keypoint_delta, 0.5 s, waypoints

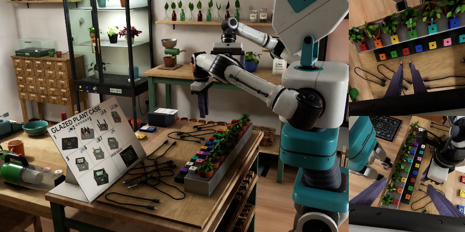R 225 403 1636, -10 89 -45, -97 1 25, 120. L 122 553 1587, 7 99 11, -50 13 -86, 22. Base. Camera 721, -1 33 94, 100 3 0

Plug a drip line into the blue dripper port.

R500500500502500503500496495 L496640507499501504500499503 B500500500
